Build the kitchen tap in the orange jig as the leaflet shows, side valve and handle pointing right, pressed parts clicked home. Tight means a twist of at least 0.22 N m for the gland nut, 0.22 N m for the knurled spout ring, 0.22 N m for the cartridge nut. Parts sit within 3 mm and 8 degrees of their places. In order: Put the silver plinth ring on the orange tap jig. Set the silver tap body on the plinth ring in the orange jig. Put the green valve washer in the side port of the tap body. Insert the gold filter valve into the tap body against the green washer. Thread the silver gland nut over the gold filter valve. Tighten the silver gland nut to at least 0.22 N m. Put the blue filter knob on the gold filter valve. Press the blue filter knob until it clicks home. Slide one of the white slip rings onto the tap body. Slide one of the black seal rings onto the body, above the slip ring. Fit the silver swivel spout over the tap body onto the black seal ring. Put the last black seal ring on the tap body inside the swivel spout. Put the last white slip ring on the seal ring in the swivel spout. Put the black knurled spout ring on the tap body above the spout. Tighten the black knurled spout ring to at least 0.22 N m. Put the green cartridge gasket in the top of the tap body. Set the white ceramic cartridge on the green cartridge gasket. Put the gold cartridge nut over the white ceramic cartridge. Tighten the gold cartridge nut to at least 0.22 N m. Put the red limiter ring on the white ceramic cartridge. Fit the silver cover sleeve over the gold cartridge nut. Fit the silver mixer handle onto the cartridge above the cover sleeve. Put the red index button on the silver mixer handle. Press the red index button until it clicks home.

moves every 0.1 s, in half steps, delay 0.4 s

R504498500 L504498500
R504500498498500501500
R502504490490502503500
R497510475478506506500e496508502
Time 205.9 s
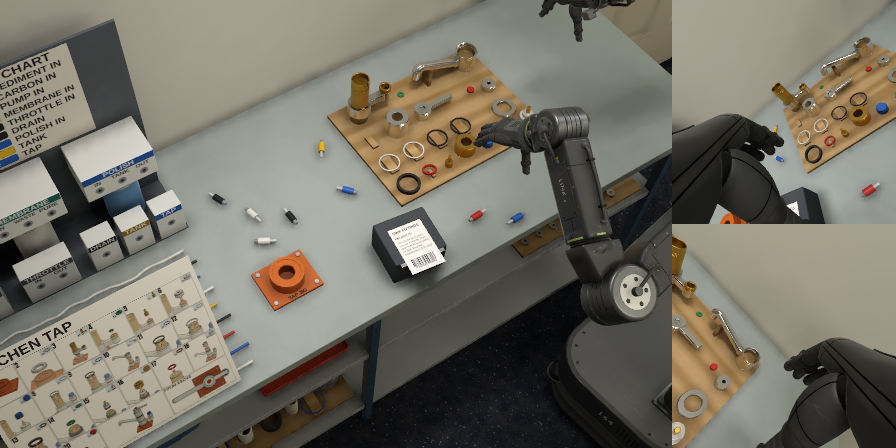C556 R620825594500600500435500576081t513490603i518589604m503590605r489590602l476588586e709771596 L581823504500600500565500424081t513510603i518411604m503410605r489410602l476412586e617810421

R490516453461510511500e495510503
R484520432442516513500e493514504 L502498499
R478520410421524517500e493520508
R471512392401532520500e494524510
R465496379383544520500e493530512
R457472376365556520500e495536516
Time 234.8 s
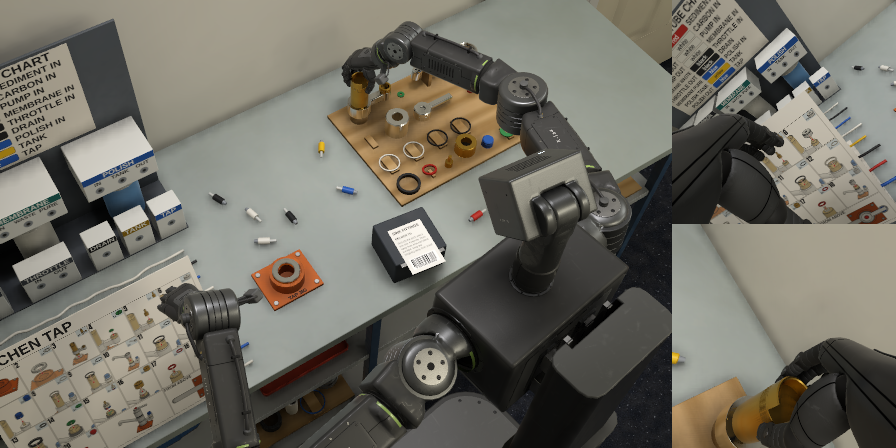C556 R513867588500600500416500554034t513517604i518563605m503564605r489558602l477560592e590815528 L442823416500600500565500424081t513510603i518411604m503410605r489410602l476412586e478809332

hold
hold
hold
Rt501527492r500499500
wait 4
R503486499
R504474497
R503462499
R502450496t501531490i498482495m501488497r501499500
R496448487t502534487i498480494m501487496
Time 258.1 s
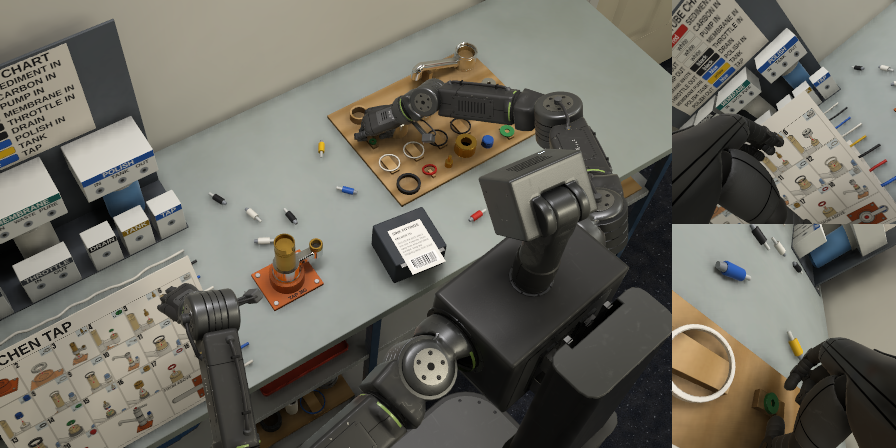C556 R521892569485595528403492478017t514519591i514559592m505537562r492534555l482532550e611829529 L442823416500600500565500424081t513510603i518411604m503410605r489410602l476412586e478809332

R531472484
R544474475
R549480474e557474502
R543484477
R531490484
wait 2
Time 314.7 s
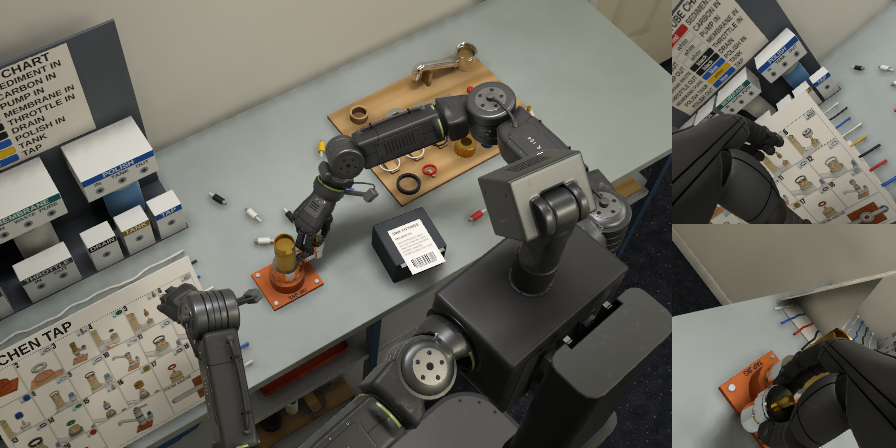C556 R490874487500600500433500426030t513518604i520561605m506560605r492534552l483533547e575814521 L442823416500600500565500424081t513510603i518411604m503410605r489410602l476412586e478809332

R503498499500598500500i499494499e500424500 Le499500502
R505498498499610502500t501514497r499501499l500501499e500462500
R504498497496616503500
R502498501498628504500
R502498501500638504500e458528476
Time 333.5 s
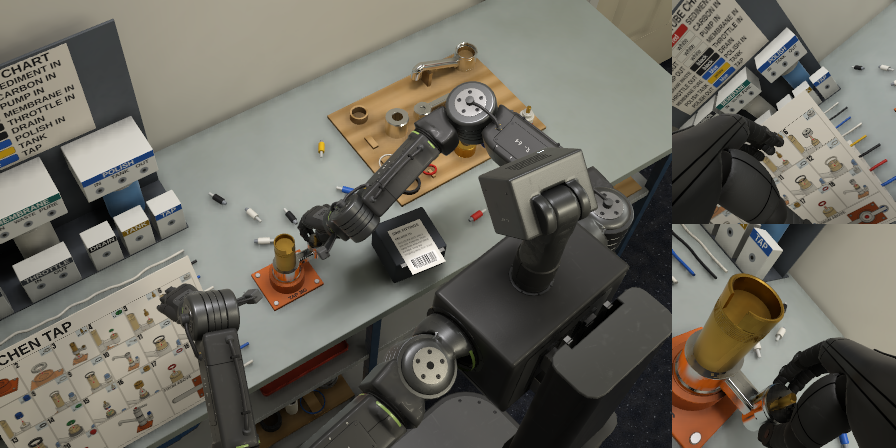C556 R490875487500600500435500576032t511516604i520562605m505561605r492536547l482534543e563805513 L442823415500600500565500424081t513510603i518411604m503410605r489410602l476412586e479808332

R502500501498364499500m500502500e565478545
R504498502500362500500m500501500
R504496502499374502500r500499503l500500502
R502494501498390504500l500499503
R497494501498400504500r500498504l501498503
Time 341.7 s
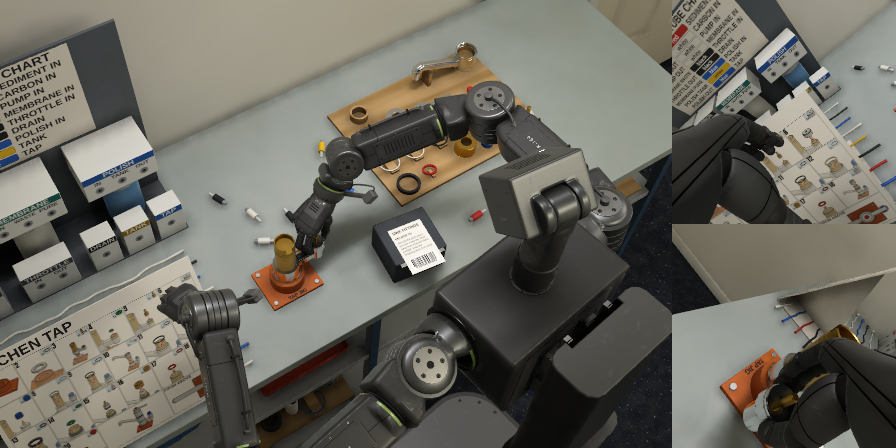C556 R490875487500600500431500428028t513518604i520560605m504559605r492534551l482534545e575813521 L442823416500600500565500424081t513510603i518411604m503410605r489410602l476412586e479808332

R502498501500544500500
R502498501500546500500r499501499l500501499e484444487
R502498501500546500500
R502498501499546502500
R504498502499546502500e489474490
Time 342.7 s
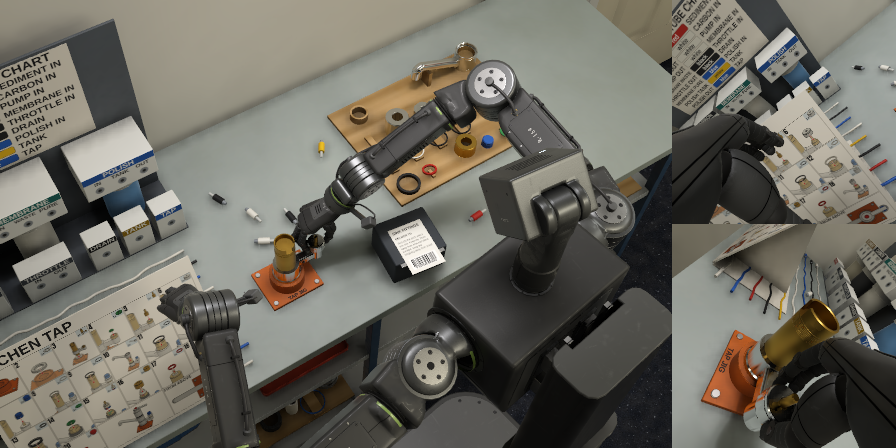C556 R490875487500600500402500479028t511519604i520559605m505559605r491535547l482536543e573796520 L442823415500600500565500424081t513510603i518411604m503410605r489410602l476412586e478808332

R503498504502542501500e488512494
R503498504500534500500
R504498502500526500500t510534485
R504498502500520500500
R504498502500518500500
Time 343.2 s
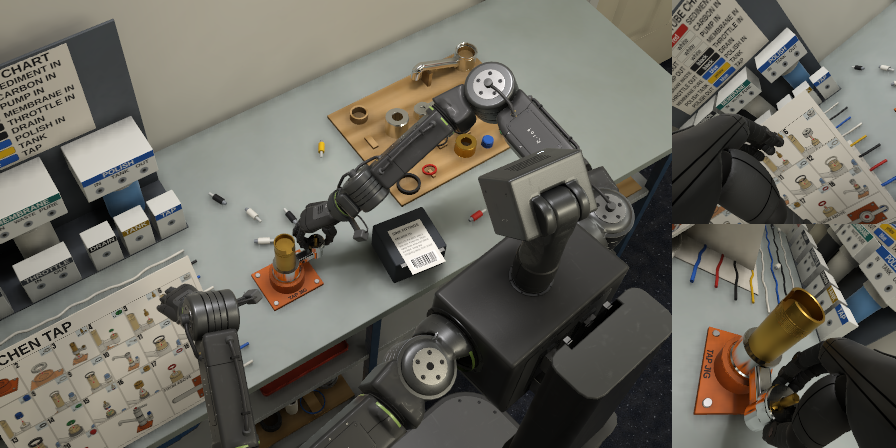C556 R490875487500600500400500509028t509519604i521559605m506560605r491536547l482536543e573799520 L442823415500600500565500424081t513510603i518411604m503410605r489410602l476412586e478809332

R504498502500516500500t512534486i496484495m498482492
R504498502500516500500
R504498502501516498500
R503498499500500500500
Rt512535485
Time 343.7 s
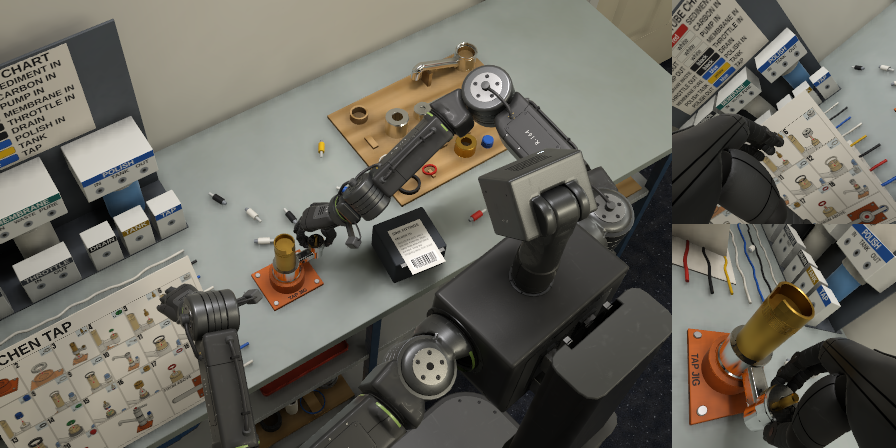C556 R490875487500600500403500525027t509519604i522559605m506560605r491536547l482536543e571800519 L442823415500600500565500424081t513510603i518411604m503410605r489410602l476412586e478809332

hold
hold
hold
Rt511533486i497484495m499483493
Rt506517496i498492498m500492497
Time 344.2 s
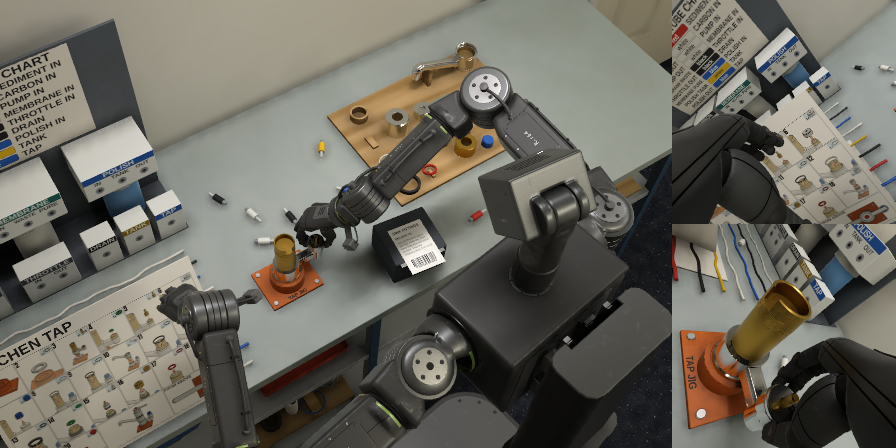C556 R490875487499600500404499528028t510519604i521559605m505560605r491536547l482536543e571801519 L442823416500600500565500424081t513510603i518411604m503410605r489410602l476412586e478809332

Rt499500500i500501500m501500500
Rt500499500m501501500
Rt500499500i500501500m500501500
Rt501499500i500502500m500501500
Rt501497500i500503500m500503500
Rt502491500i499509500m500508500r500500501l500499501
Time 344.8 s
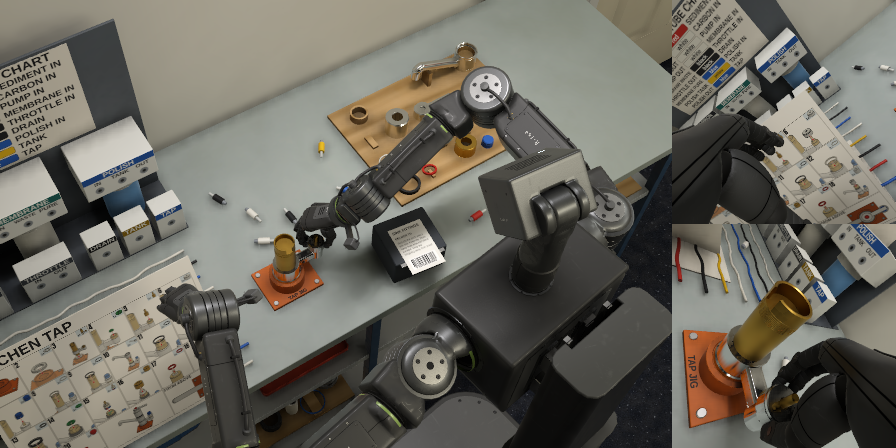C556 R490875487499600500404500527031t510517604i521560605m505561605r491536547l482536543e571801519 L442823415500600500565500424081t513510603i518411604m503410605r489410602l476412586e478809332

Rt502493500i499507500r500498505l501498503
Ri499504500m500504500r500499504l501498505
Rt501500500r500498504l500499503
Rm500499500r500498503
Rr500499503l500500501
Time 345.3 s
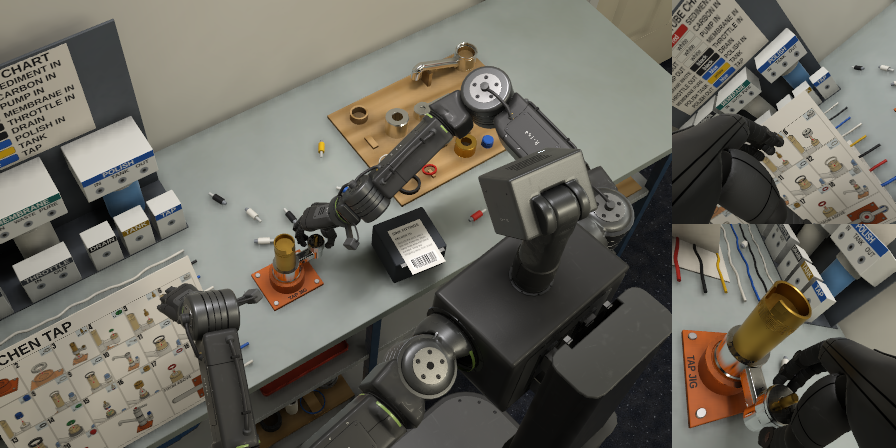C556 R490875487499600500404500527043t511511604i520567606m505567605r491536547l482535543e571801519 L442823415500600500565500424081t513510603i518411604m503410605r489410602l476412586e478809332

R504496502
Rl500500501
Rr500501501l500500501
R503498499l500500501
Rr500500501l500500501
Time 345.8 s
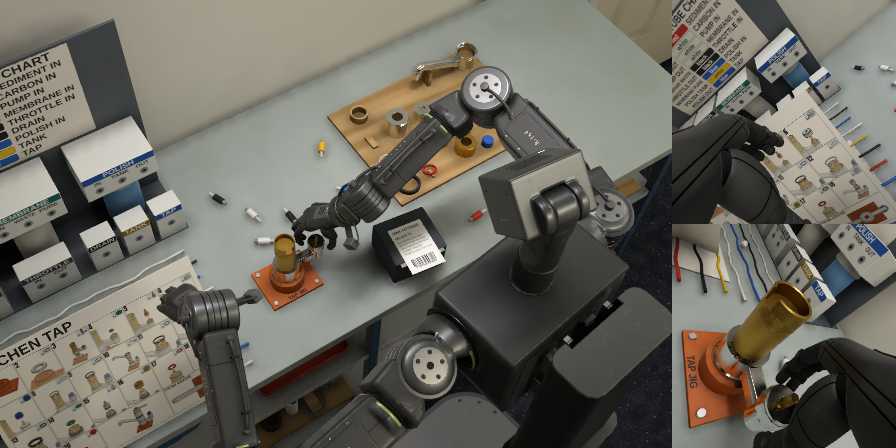C556 R490875487500600500404500527046t512510604i520569605m505569605r492533554l482533547e571801519 L442823415500600500565500424081t513510603i518411604m503410605r489410602l476412586e478809332

Rr500500501
Rl501500501
R503490499
R503474499
R503454499
R504440500t500501500m500499500e509460500
R517436511500506500500t500502500i500499500e521456506
R535442527500512500500t501512499i500494500m500494499r500500499e539458516
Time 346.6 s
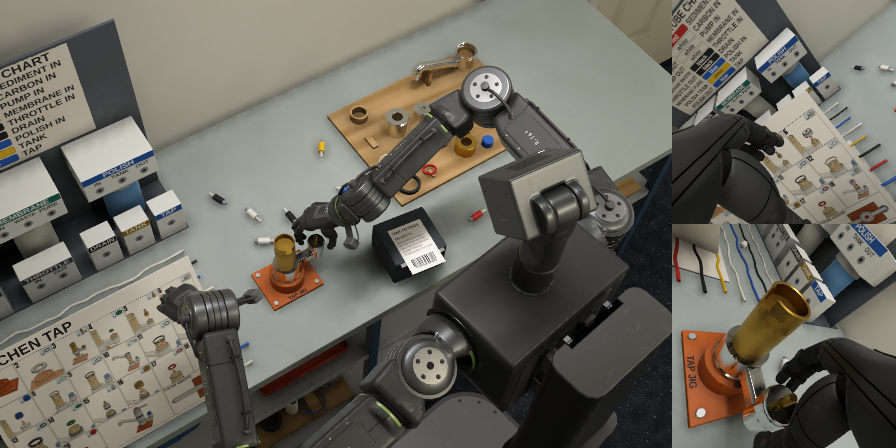C556 R490874487500600500404500527046t512510604i520569605m505569605r492534556l482533549e572800519 L442823415500600500565500424081t513510603i518411604m503410605r489410602l476412586e478809332

R565454553500520500500t500502500i500497500m500498500r500500499e563462526
R593470577500528500500t501509499i500495499m500494499
R618486594500536500500t500496500i500501500m500501500r500500501
R634498607500542500500i500501500e631496543
R642508613500548500500e641502536
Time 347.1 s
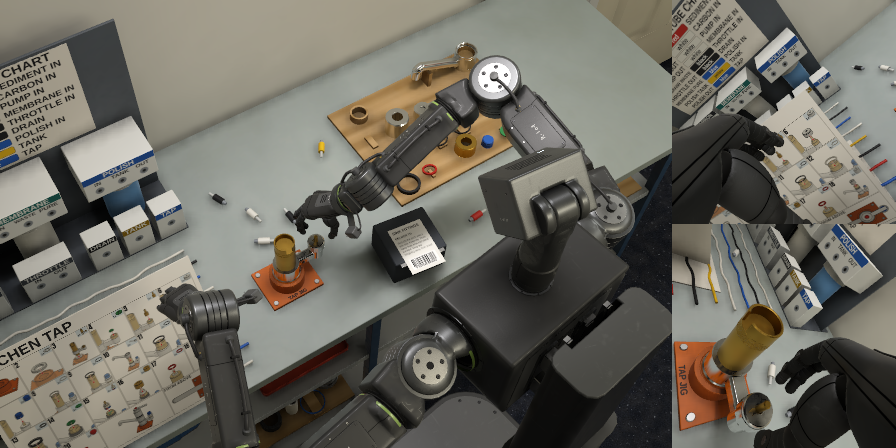C556 R493864489499600500405499531037t513516604i520566606m505565605r492534555l482533550e577792522 L442823415500600500565500424081t513510603i518411604m503410605r489410602l476412586e478808332

R644514614499550497500e641510527
R645520615499554497500e639520518
R645524615499554497500e642524508
R645528617501556498500e636526498
R645530617501556498500e630530488
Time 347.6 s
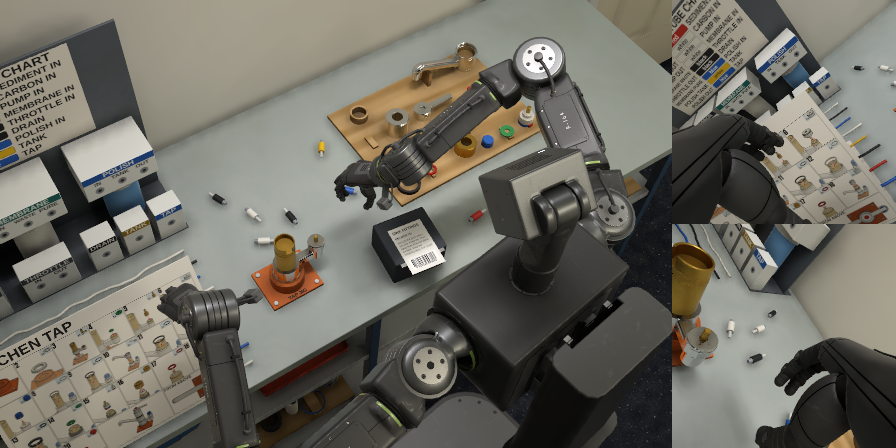C556 R516862508498600500416498554040t513513604i520565605m505565605r492534556l482533550e602791529 L442823416500600500565500424081t513510603i518411604m503410605r489410602l476412586e478809332

R644534614501556498500e629532481
R644536614501556498500e624544474
R644538614501556498500e616546467
R645542615501556498500
R644546614501552498500
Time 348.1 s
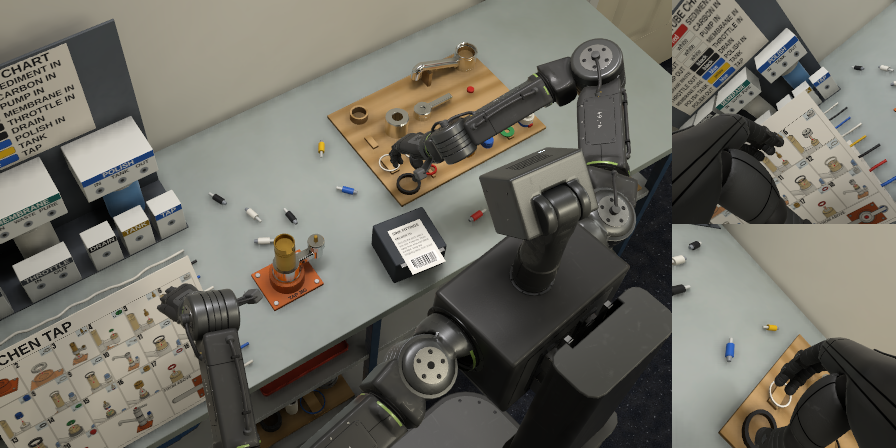C556 R543866531499600500441499580040t513513604i520565605m505565605r492534556l482533550e629796529 L442823416500600500565500424081t513510603i518411604m503410605r489410602l476412586e478809332

R640548612501548498500
R629550603501542498500
R613554590501536498500
R587552567501528498500
R559548544501520498500
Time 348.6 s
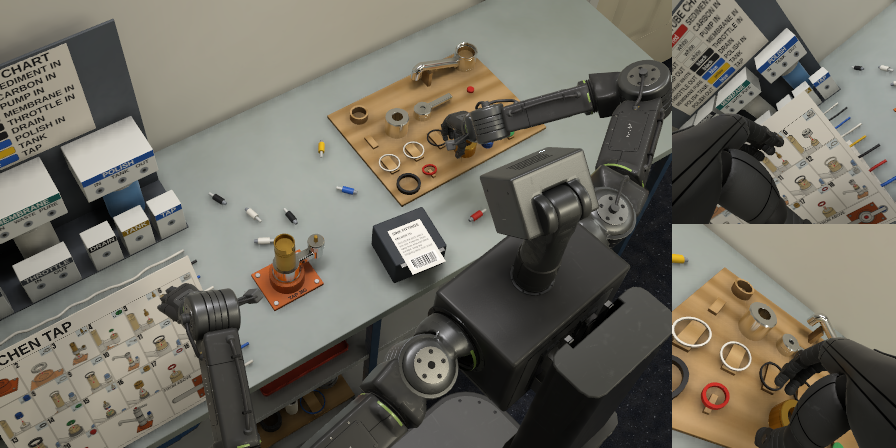C556 R570874553499600500473500596040t513513604i520565605m505565605r492534556l482533550e650804522 L442823416500600500565500424081t513510603i518411604m503410605r489410602l476412586e478809332

R533536524
R515522510
hold
hold
hold
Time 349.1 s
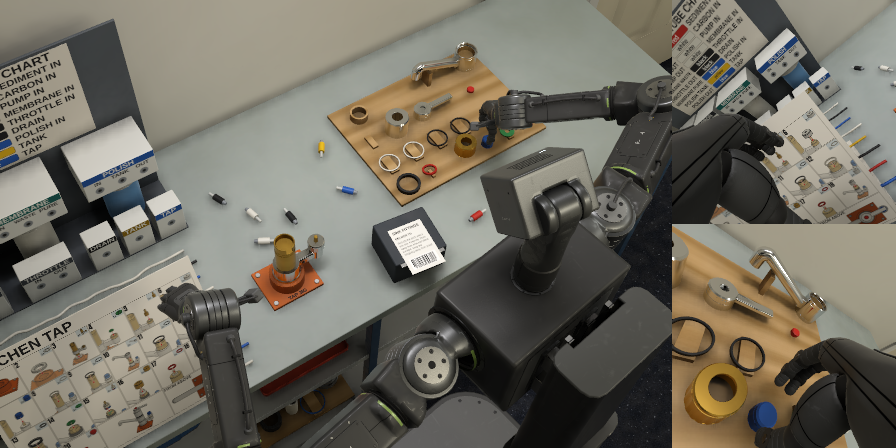C556 R588884568500600499493500600040t513513604i520565605m505565605r492534556l482533550e654808520 L442823416500600500565500424081t513510603i518411604m503410605r489410602l476412586e478808332

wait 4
R499498497
hold
hold
hold
R500502500
R500512500
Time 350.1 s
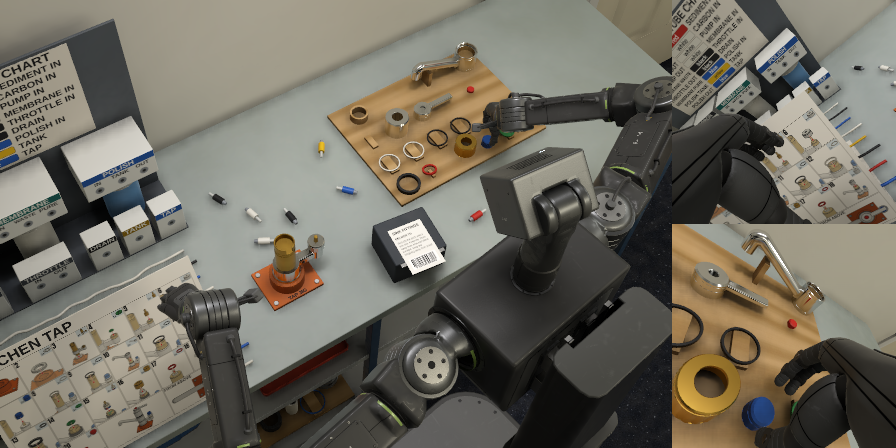C556 R589886569500600500495500600040t513513604i520565605m505565605r492534556l482533550e654808520 L442823416500600500565500424081t513510603i518411604m503410605r489410602l476412586e478808332

R498524499
R499532497
R499534497t500503500i500497500m500498500
R499526497t500505500i500495500m500495500
Ri500495500
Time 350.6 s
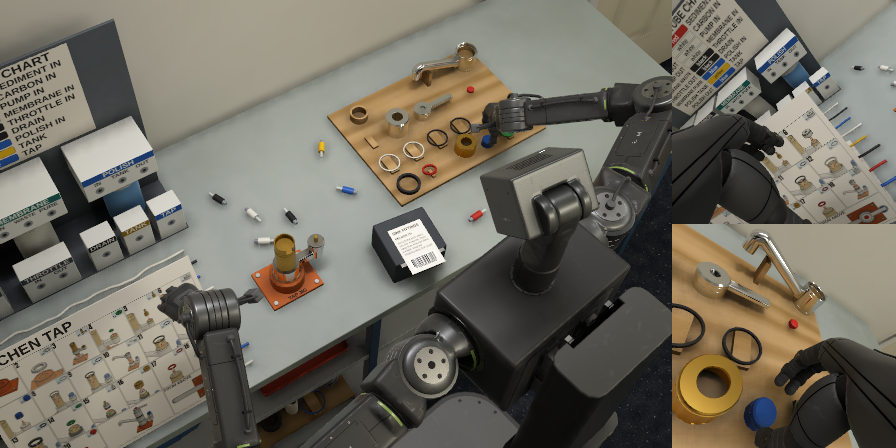C556 R589887569500600500495500600040t513513604i520565605m505565605r492534556l482533550e653808520 L442823416500600500565500424081t513510603i518411604m503410605r489410602l476412586e478808332

R501506498t500504500i500495500m500495500
Rt500503500i500495500m500496500
Rt500503500i500495500m500496500
Rt500503500i500495500m500496500
Rt500504500i500495500m500496500
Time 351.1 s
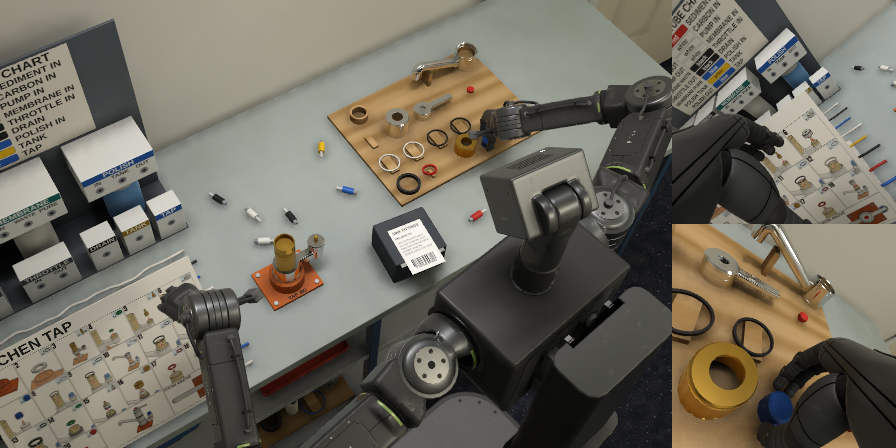C556 R588892569500600500495500600030t513518604i520560605m505560605r492534556l482533550e651810522 L442823416500600500565500424081t513510603i518411604m503410605r489410602l476412586e478808332

Rt500499500i500499500m500495500
Rt500502500i500498500m500499500r500500499
Rt500507499i500496499m500499499r500500498l500500499
Rt501510498m500499499r500500497l500500498
Rt501507499i499497499
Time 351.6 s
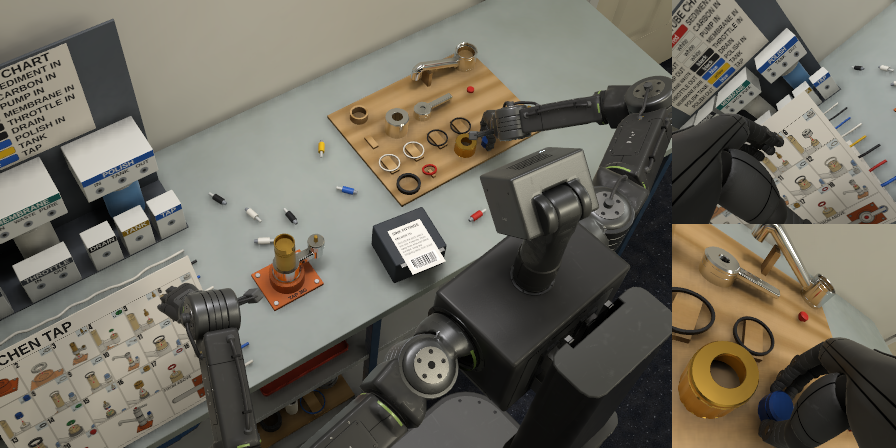C556 R588892569500600500495500600023t513519605i520555606m505555605r492534556l482533550e651810522 L442823416500600500565500424081t513510603i518411604m503410605r489410602l476412586e478808332

Rt501508499i499495499m500496499r500500498l500500498
Rr500500498l500500498
R503496499r500500498
R501482498t501508498r500500498l500500498
R497462496500496500500r500501498
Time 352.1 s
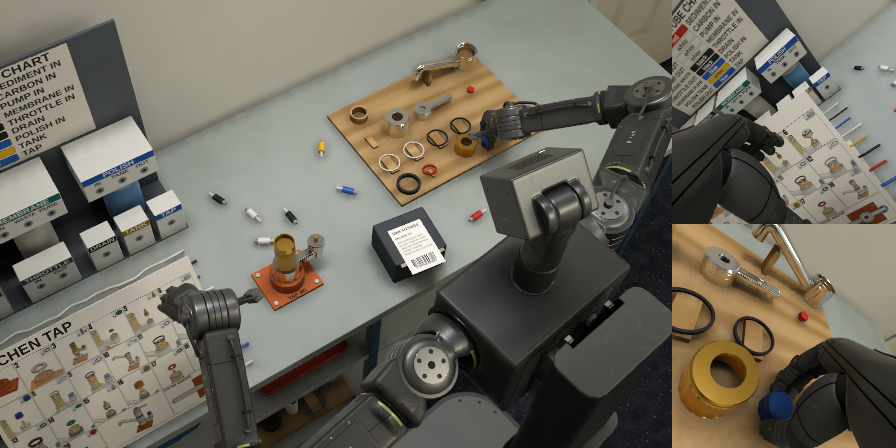C556 R588892569500600500495500600022t513521605i520554606m505555605r492534553l482533547e651810522 L442823416500600500565500424081t513510603i518411604m503410605r489410602l476412586e478808332

R484432492500490500500t501509498l500501498
R464408483500480500500r500501498
R429396468500472500500i499494498
R397396451500464500500t501510498
R370408433500458500500r500501499e450468528
R356424421500454500500l500501499e427464537
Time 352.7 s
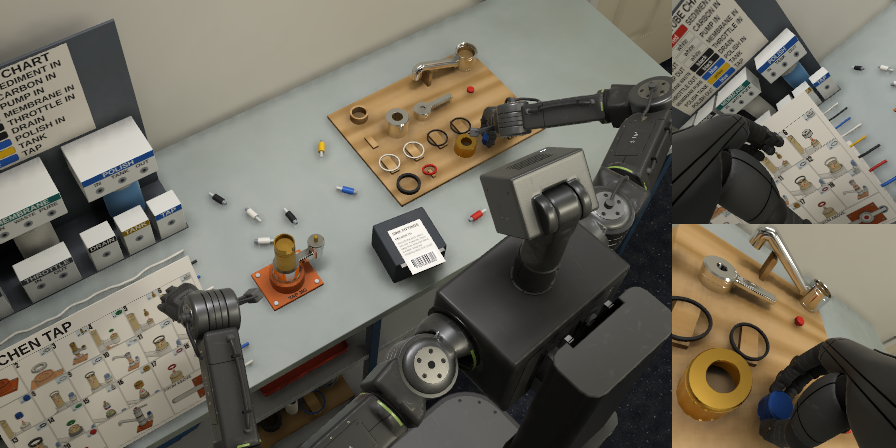C556 R587886568500600500492500600021t513521605i520554606m505555605r492534550l482534544e653808520 L442823416500600500565500424081t513510603i518411604m503410605r489410602l476412586e478809332

R349440409500452500500t502510498r500501499e407464540
R346452401500450500500e397466539
R347462395499448502500e388470535
R350470389499448502500e380472528
R353476384499446502500e375474521
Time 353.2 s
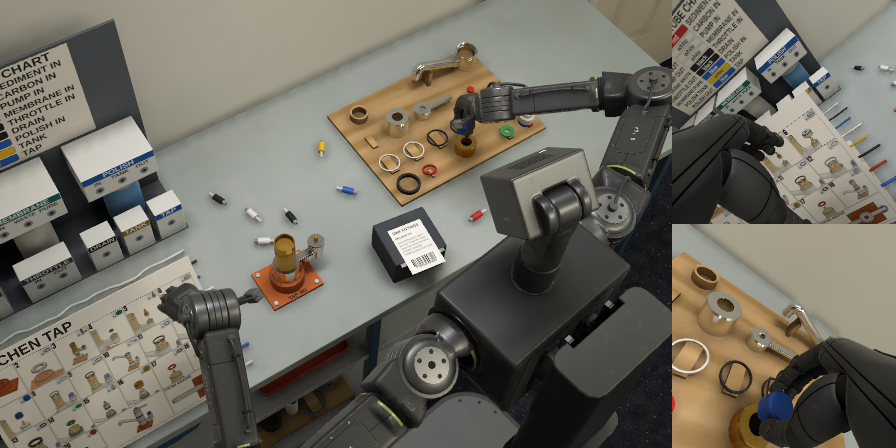C556 R565868558500600500467500594021t513521605i520554606m505555605r492535548l482535543e644802525 L442823416500600500565500424081t513510603i518411604m503410605r489410602l476412586e478808332

R356482379499446502500
R358488373499446502500
R363492369499448502500e362490497
R367496364499448502500e361492487
R369498361499450502500e357496476
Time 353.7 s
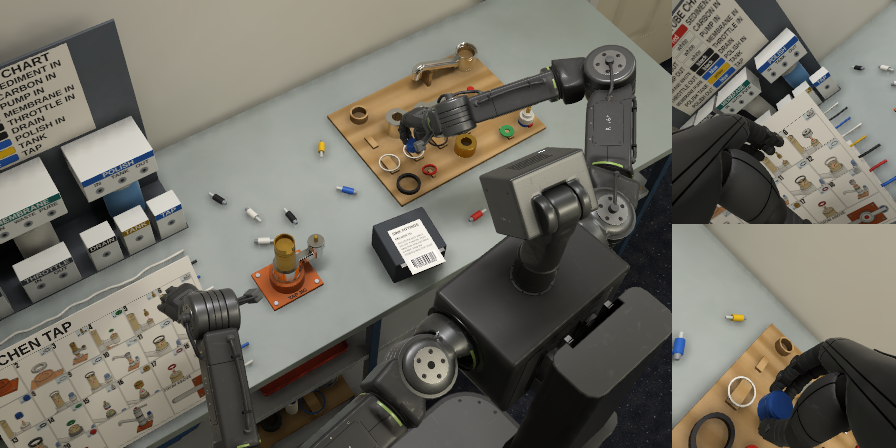C556 R535861537500600501437500577021t513521605i520554606m505555605r492536548l482535543e620797531 L442823416500600500565500424081t513510603i518411604m503410605r489410602l476412586e478809332

R377502358499454502500e360502466
R385506360499458502500e365506457
R404510372499464502500
R422512390499470502500
R447516419499480502500
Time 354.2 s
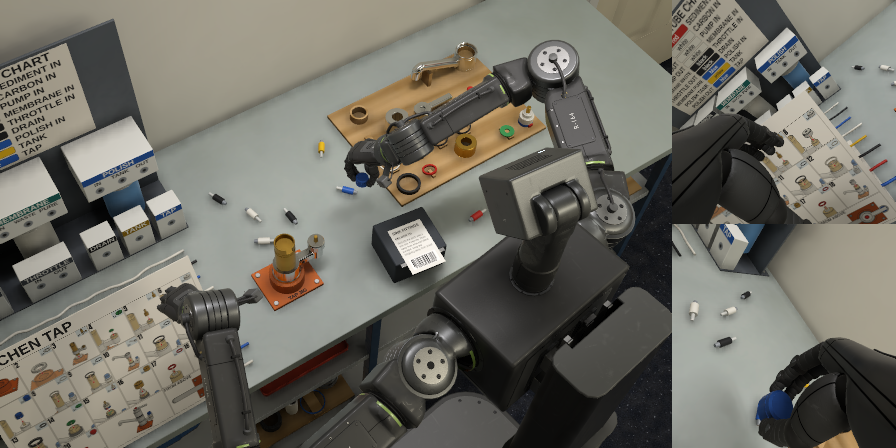C556 R508860512501600501414500551021t513521605i520554606m505555605r492536548l482535543e593795528 L442823416500600500565500424081t513510603i518411604m503410605r489410602l476412586e478809332

R468520448498488504500
R485516472
R495510488499496502500
hold
hold
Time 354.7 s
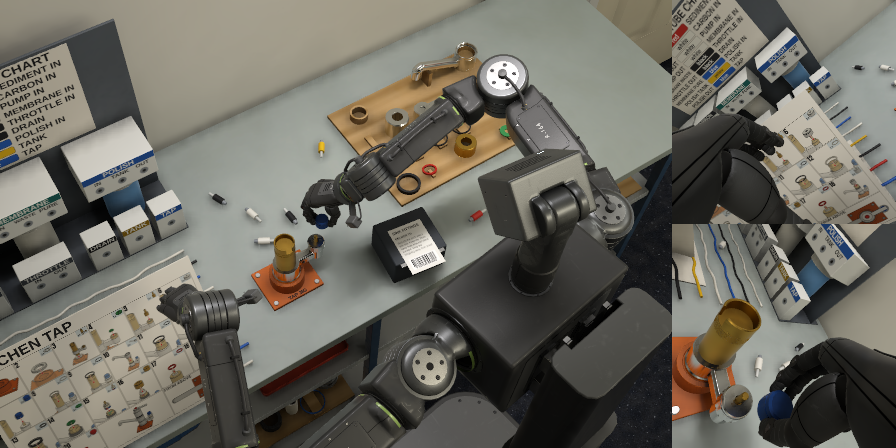C556 R491863489501600501405501532021t513521605i520554606m505555605r492536548l482535543e575798521 L442823415500600500565500424081t513510603i518411604m503410605r489410602l476412586e478809332

hold
hold
hold
hold
R504498502
hold
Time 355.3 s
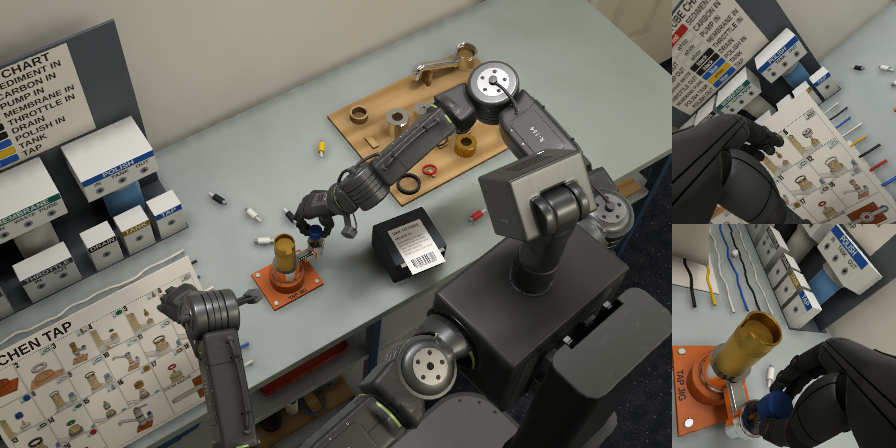C556 R490864487500600500404500529021t513521605i520554606m505555605r492536548l482535543e573799520 L442823415500600500565500424081t513510603i518411604m503410605r489410602l476412586e478809332

hold
R504498500
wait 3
R503502499
R503506499
R503512499
R503514499
R503514499
R503514499
R503514499
R503512499
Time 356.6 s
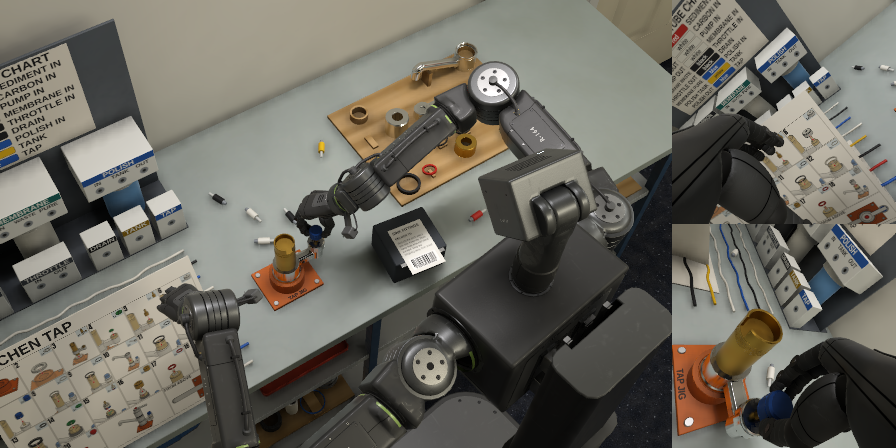C556 R490865487500600500404500529021t513521605i520554606m505555605r492536548l482535543e573800521 L442823415500600500565500424081t513510603i518411604m503410605r489410602l476412586e478809332

R503508499
hold
hold
hold
Rt501508498i499495499
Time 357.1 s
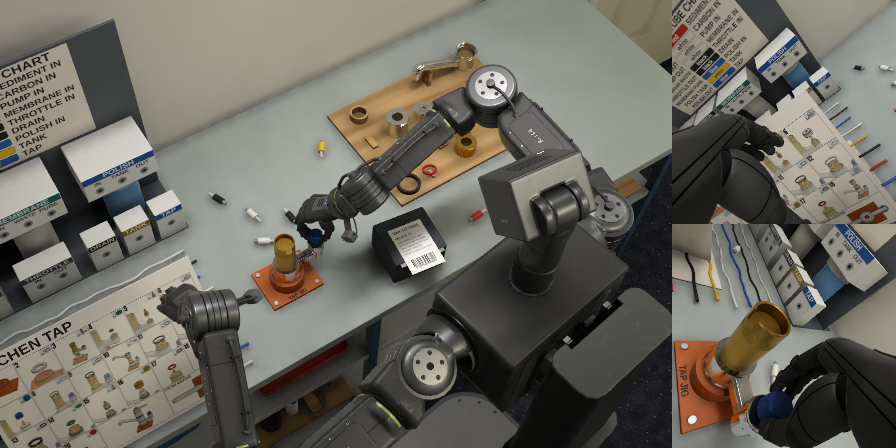C556 R490868487500600500404500529021t513521605i520554606m506555605r492536548l482535543e573802520 L442823415500600500565500424081t513510603i518411604m503410605r489410602l476412586e478809332

Rt500503500i500498500m500499500
Rt500499500i500501500m500501500
Rt500499500i500501500m500501500
Rt500498500i500502500m500502500
Rt500498500i500502500m500503500
Rt500495500i500506500m500506500r500500501l500500501
Rt500496500i500507500m500506500l500498502
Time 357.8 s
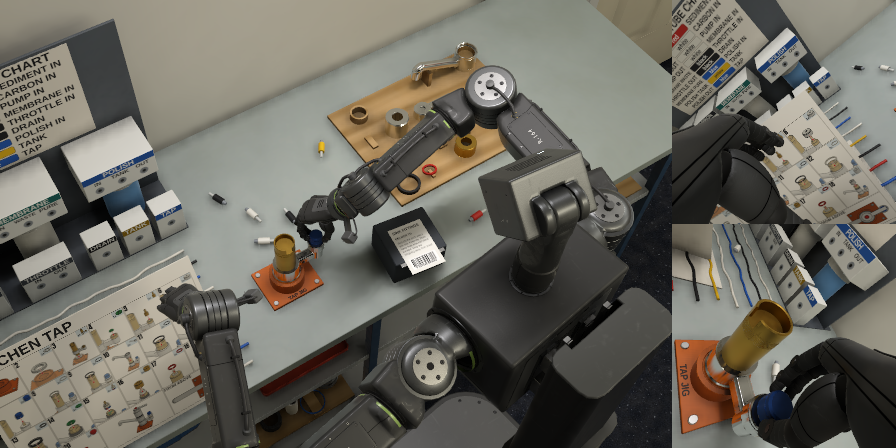C556 R490869487500600500404500529025t513519605i520556606m506556605r492536548l482535543e573802520 L442823415500600500565500424081t513510603i518411604m503410605r489410602l476412586e478809332

Rt500498500r500498505l501497503
Rr500499504l500499503
Rt500501500r500499502l500500502
Rr500500502l500500501
Rl500500501
Rl500500501
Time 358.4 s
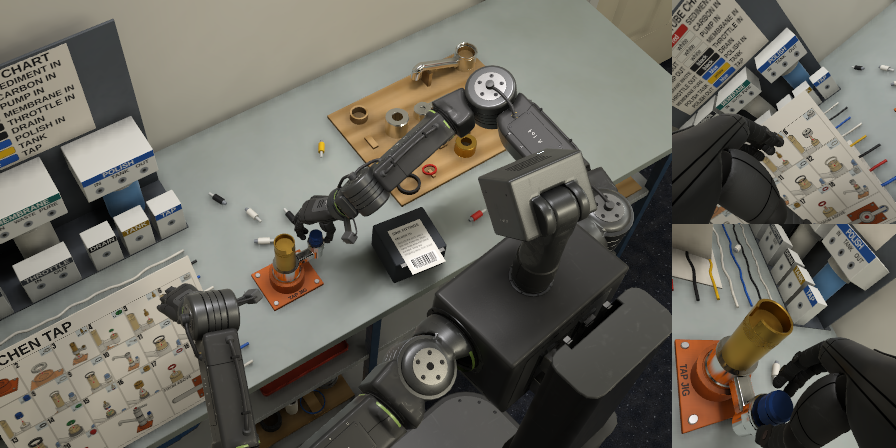C556 R490869487500600500404500529036t513515605i520563606m506563605r492534552l482533546e573802520 L442823415500600500565500424081t513510603i518411604m503410605r489410602l476412586e478809332

R503496499r500500502l500500501
Rl501499503
hold
Rr500500501
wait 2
R502484501
R502472501
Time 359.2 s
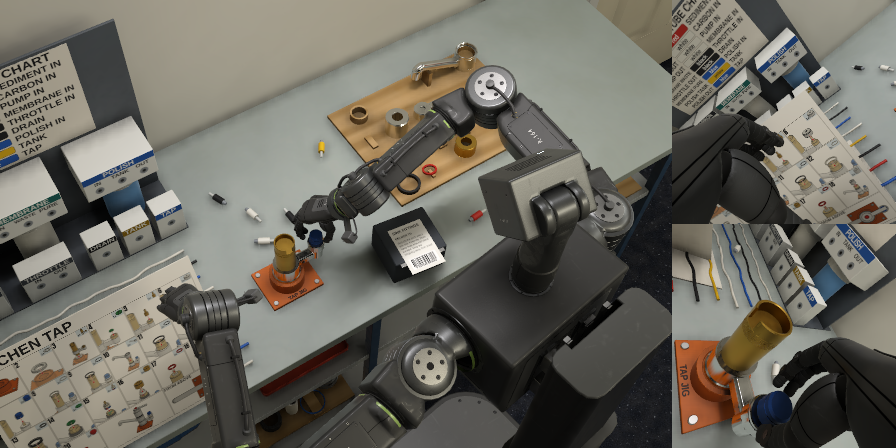C556 R490869487500600500404500529035t513516605i520564606m506563605r492534555l482532550e573802520 L442823415500600500565500424081t513510603i518411604m503410605r489410602l476412586e478809332

R495464504e497476496
R486468506e494480495
R476478512e487488491
R470492514e481498488
R476502512
R485510508
R495512502
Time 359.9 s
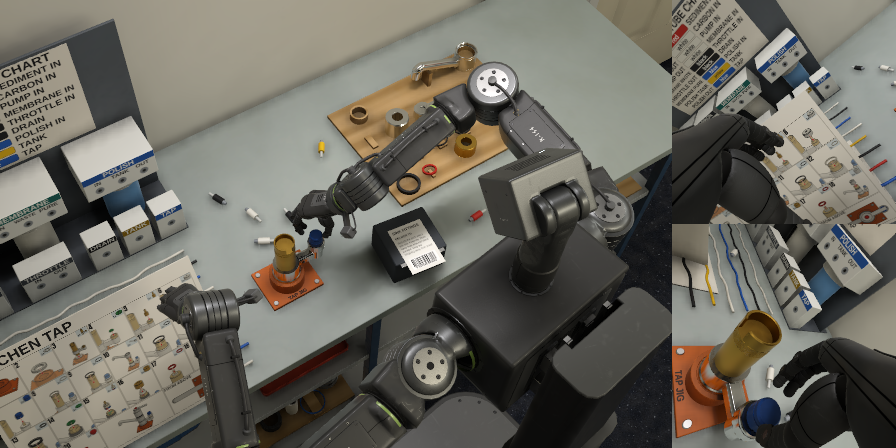C556 R488864488500600500404500529035t513516605i520564606m506563605r492534555l482532550e572798520 L442823415500600500565500424081t513510603i518411604m503410605r489410602l476412586e478809332

R500512500
R503510499
hold
hold
Ri500500499
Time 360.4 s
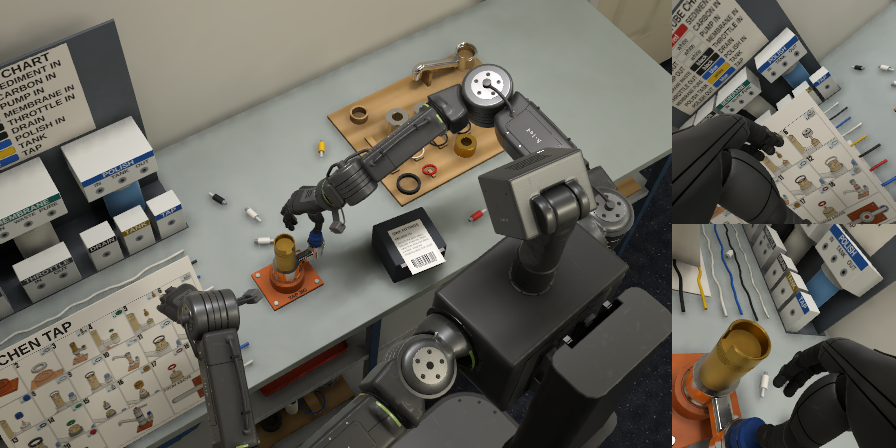C556 R484864489500600500404500529036t513515605i520564606m506563605r492534555l482532550e570799519 L442823415500600500565500424081t513510603i518411604m503410605r489410602l476412586e478808332

hold
hold
R504512502
R504514502
hold
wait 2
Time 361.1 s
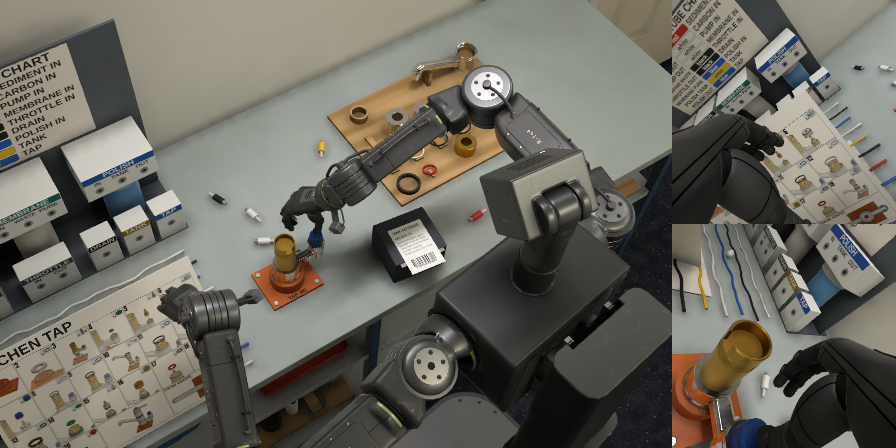C556 R484864489501600500404501529036t512515605i520563605m506563605r492534555l482532550e570799518 L442823415500600500565500424081t513510603i518411604m503410605r489410602l476412586e478808332

R504512502
hold
hold
R504502502
R504492502
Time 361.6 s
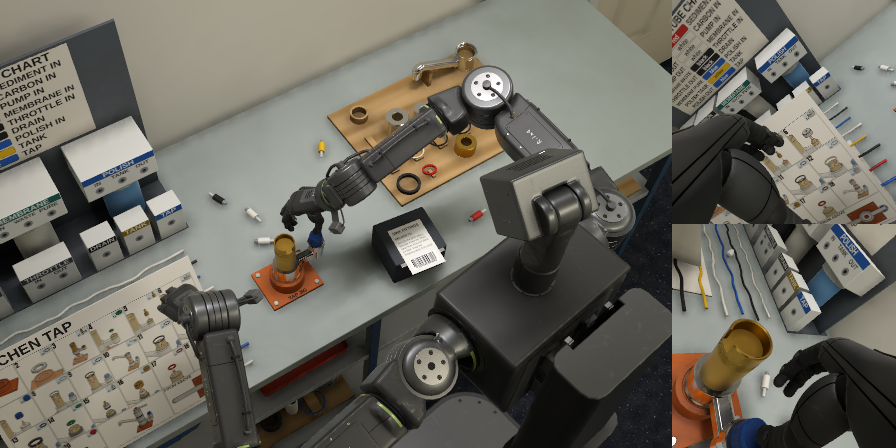C556 R484865489501600500404501529035t513515604i520563605m506563605r492534555l482532550e570800519 L442823415500600500565500424081t513510603i518411604m503410605r489410602l476412586e478808332

R504484502
R504476502t500501500
R504478500
Rt499500500
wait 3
R503498499t500499500i499501501
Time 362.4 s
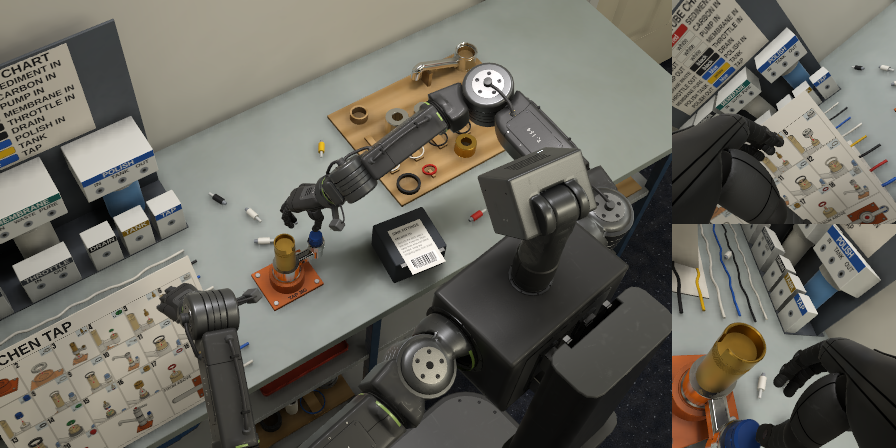C556 R484862490500600500404500529035t513516605i520563605m506563605r492534555l482532550e571798519 L442823416500600500565500424081t513510603i518411604m503410605r489410602l476412586e478809332

Rt500494501i498507502m499492496
Rt500485501i496516501m499481483
Rt500478499i495521498m499476467
Rt501480498i495517497m500483464
Ri498510498m500493479
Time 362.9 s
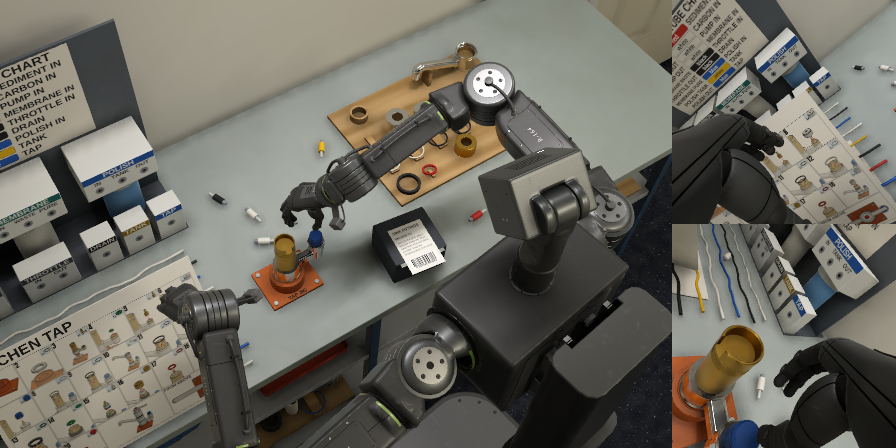C556 R484862490500600500404500529037t512514605i519566606m505561604r492534555l482532550e571798519 L442823415500600500565500424081t513510603i518411604m503410605r489410602l476412586e478808332

Ri498504499m501499491
Rm501500496
hold
R506496505499504502500t499509501i499495501
R511488513497508501500i500489501
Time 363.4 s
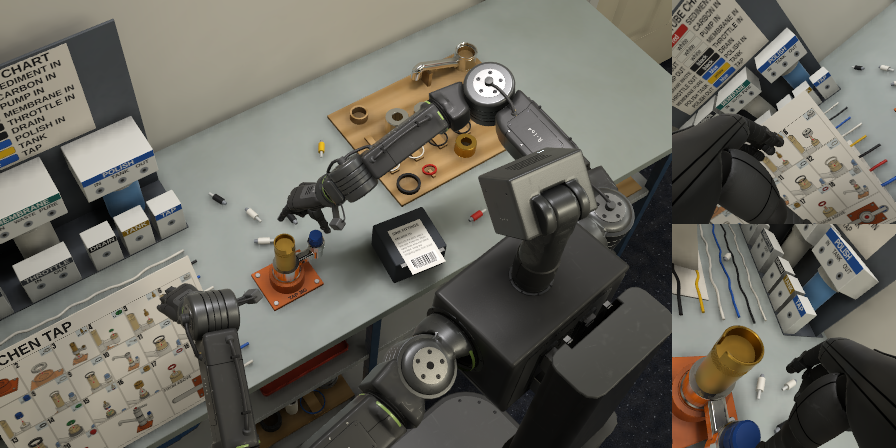C556 R484862490500600500404500529060t513490603i514589604m505536565r492534555l482532550e571798519 L442823415500600500565500424081t513510603i518411604m503410605r489410602l476412586e478808332

R526486532494518504500t500508501i500492501
R544492554488530505500t500506500i500494500e549496527
R560502576485542508500t500505500i500495500
R571510590482552509500t500502500i500497500
R575516595480558512500t500507500i500492500m500500499r500500499l500501499
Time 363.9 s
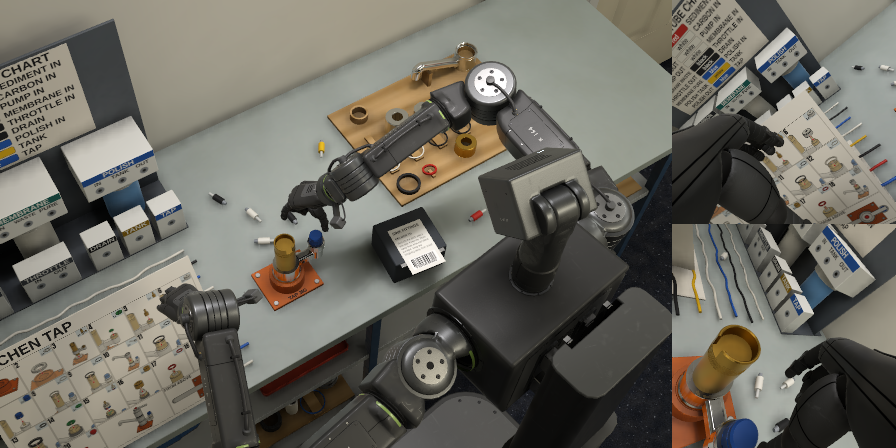C556 R485860491499600499406500533047t512498604i513580605m506537563r492534555l482532550e573798520 L442823415500600500565500424081t513510603i518411604m503410605r489410602l476412586e478808332

R576518593479562514500t500502500i500499500m499500500r499500500
R573522589481564515500e580532528
R571522586483564516500r500500501l500500501e578528522
R570524583486564518500t500499500e574528518
R570526583487564520500m501500500e573530515
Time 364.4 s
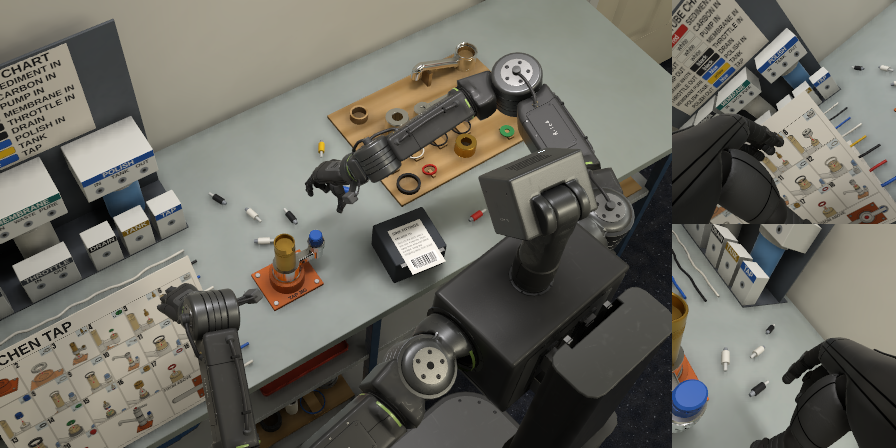C556 R498862507490599489422499562036t513506604i513572605m505537562r492534555l482533550e588801528 L442823416500600500565500424081t513510603i518411604m503410605r489410602l476412586e478809332

R569528580489564521500
R569528580490564524500
R570532579493564523500
R569532580494564524500
R571536581497564523500e553536498
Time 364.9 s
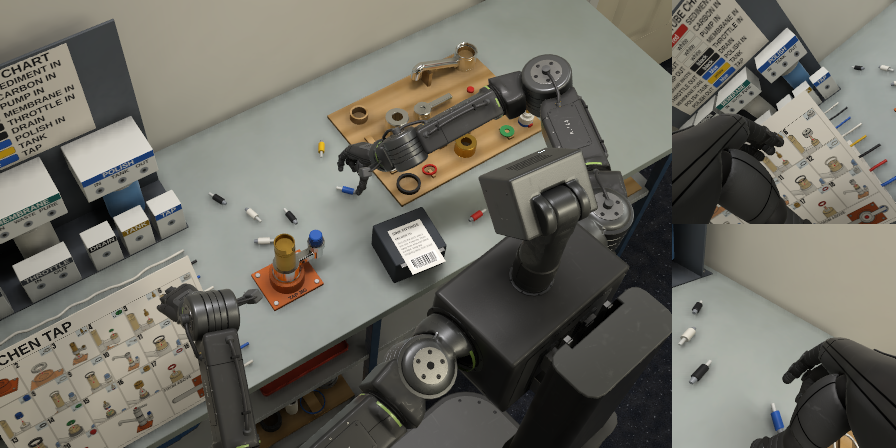C556 R510867524472595486455500590039t512504604i513575605m505537562r492534556l482533550e604807531 L442823415500600500565500424081t513510603i518411604m503410605r489410602l476412586e478809332

R572542584499564524500e547538495
R571550581502562523500e539540493
R566560577502558521500e529542492
R554562561503548520500e517538493
R537556542504536513500
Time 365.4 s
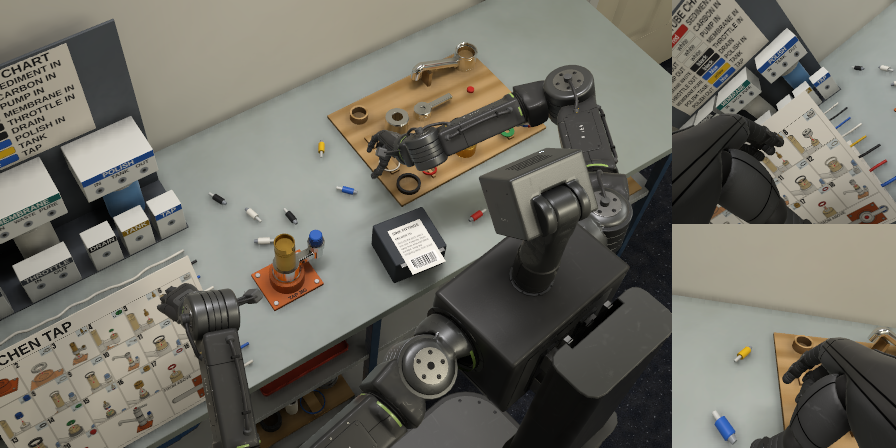C556 R523873540454589499497500600039t512504604i513575605m506537562r492534556l482533550e615814531 L442823416500600500565500424081t513510603i518411604m503410605r489410602l476412586e478809332

R523542521504522509500
R512526508
hold
hold
hold
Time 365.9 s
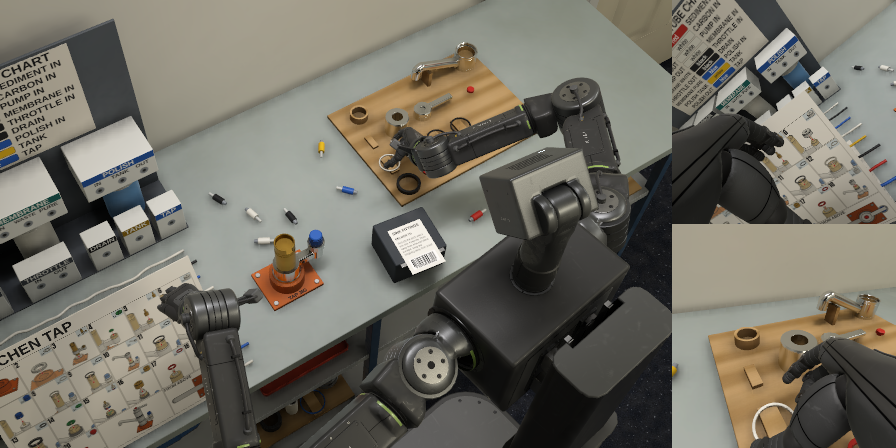C556 R532884552445582516528500596039t512504604i513575605m506537562r492534556l482533550e619822530 L442823416500600500565500424081t513510603i518411604m503410605r489410602l476412586e478809332

hold
R498512499
R496524498
R497534496
R499534497t500502500i500496500
R501526498t500505500i500494500
